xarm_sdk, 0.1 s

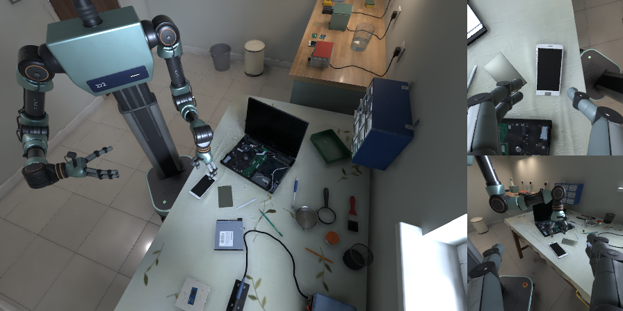R 368 -144 1084, -4 96 -28, 100 6 5, 126, tips 0 -75 146, 12 74 147, -12 74 147. L 439 193 874, 8 -15 -99, -88 -48 0, 70, tips 0 44 146, 12 -43 147, -12 -43 146. Camera 1062 112 1804, -56 21 -80, 42 91 -5
right.set_servo_cartesian([368.3, -144.2, 1084.0, 170.1, -73.5, 102.8])
right.set_gripper_position(850)
right.move_thumb(0.0, -75.0, 145.5)
right.move_index(11.5, 73.7, 146.7)
right.move_middle(-11.5, 73.9, 146.7)
left.set_servo_cartesian([438.6, 193.2, 874.2, -179.8, -9.9, -61.4])
left.set_gripper_position(470)
left.move_thumb(0.0, 43.7, 145.6)
left.move_index(11.5, -42.9, 146.7)
left.move_middle(-11.5, -43.2, 146.4)

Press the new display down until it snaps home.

right.set_servo_cartesian([368.3, -144.3, 1083.9, 170.1, -73.5, 102.8])
right.move_thumb(0.0, -74.9, 145.6)
right.move_index(11.5, 73.6, 146.8)
right.move_middle(-11.5, 74.1, 147.1)
left.set_servo_cartesian([438.3, 196.7, 885.1, -180.0, -9.8, -61.3])
left.set_gripper_position(473)
left.move_thumb(0.0, 43.8, 145.6)
left.move_index(11.5, -43.2, 146.7)
left.move_middle(-11.5, -43.8, 146.6)
